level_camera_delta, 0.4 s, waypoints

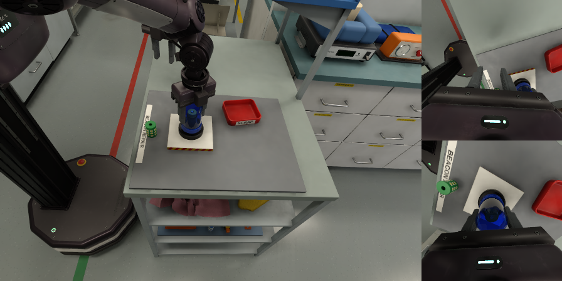R 0 492 472, 0 100 1, 82 0 57, 57. L -100 421 650, 0 100 0, 94 0 -34, 40. Base. Camera 1436, 9 79 61, 99 -11 0

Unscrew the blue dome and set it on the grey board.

R500500500500441499515 L500500500500500500500 B500500500
